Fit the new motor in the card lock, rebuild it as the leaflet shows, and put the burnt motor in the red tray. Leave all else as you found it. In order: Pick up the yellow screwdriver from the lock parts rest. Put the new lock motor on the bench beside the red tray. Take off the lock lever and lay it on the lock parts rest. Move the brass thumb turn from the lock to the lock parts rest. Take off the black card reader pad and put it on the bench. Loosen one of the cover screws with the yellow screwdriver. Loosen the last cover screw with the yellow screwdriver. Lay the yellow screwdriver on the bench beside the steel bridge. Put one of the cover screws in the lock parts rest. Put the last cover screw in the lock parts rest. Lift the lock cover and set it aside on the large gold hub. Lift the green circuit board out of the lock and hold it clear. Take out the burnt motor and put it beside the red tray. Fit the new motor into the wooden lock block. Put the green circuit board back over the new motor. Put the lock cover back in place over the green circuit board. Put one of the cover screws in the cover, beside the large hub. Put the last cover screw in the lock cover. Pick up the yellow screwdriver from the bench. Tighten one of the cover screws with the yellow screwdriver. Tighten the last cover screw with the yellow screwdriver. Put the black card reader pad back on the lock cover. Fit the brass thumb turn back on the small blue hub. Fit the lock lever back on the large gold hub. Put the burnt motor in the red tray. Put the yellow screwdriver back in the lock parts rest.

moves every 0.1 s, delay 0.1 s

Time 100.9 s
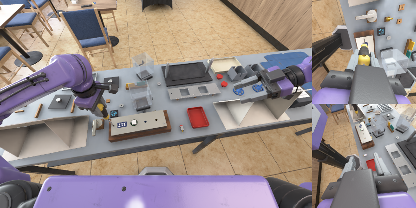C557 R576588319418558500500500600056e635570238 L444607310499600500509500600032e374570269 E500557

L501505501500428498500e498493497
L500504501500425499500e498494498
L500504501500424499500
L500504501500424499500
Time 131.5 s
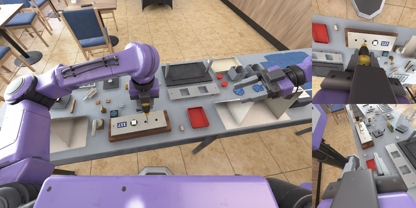C557 R576588319418558499500500600056e635569237 L492602313499600499400499509032e414572304 E500557

L525500502500570500500e527507508
L525499501500570500500e526499507
L525500501500570500500e525498506
L525499501500569500500e524500505
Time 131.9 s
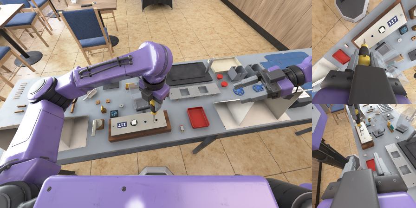C557 R576588319418558499500500600056e635569237 L500602314498600500436499577032e423573306 E500557

L524499501500566499500e523500504
L522499501500561499500e519501503
L518499501500550500500e515500502
L513501501500539500500e512504501
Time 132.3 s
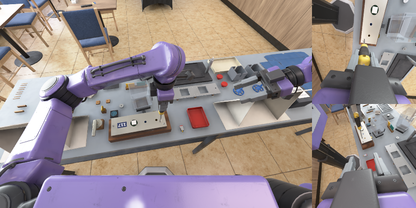C557 R576589319418558499500500600056e635569237 L508603314499600501502499600032e429574307 E500557

L508504500500525500500
L505507500500515500500
L502506500
hold
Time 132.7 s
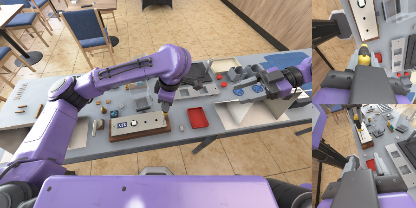C557 R576590319418558499500500600056e635569237 L511605314499600501531499595032e432577308 E500557

hold
hold
hold
L499503501499500499500
L499506501498499499500
